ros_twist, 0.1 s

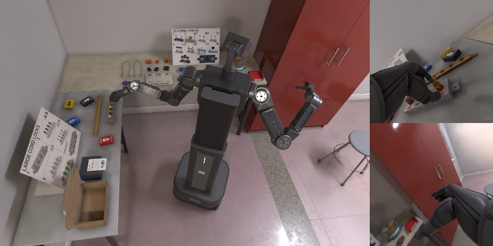R 346 -460 327, 66 68 -32, 72 -70 1, 81, tips 13 -10 103, 18 89 104, 3 90 105, -11 90 102, -24 88 86. L 11 744 52, -26 34 -90, 60 -68 -42, 16, tips 13 -20 105, 13 -59 105, 6 -37 62, -8 -34 56, -18 -33 50. Base. Camera -1031 -50 1309, 63 15 -77, 30 -95 6

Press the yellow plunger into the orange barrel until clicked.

right_twist: {linear: {x: -0.002, y: -0.007, z: -0.002}, angular: {x: 0.00, y: 0.00, z: 0.00}}
right_gripper: {position: 0.081}
right_thumb: {thumb_x: 0.000, thumb_y: 0.000, thumb_z: 0.000}
right_index: {index_x: 0.000, index_y: 0.000, index_z: 0.000}
right_middle: {middle_x: 0.000, middle_y: 0.000, middle_z: 0.000}
right_ring: {ring_x: 0.000, ring_y: 0.000, ring_z: 0.000}
right_little: {little_x: 0.000, little_y: 0.000, little_z: 0.000}
left_twist: {linear: {x: 0.008, y: -0.018, z: -0.030}, angular: {x: 0.00, y: 0.00, z: 0.00}}
left_gripper: {position: 0.016}
left_thumb: {thumb_x: 0.000, thumb_y: 0.000, thumb_z: 0.000}
left_index: {index_x: 0.000, index_y: 0.000, index_z: 0.000}
left_middle: {middle_x: 0.000, middle_y: 0.000, middle_z: 0.000}
left_ring: {ring_x: 0.000, ring_y: 0.000, ring_z: 0.000}
left_little: {little_x: 0.000, little_y: 0.000, little_z: 0.000}
cmd_vel: {linear: {x: 0.000, y: 0.000}, angular: {z: 0.00}}
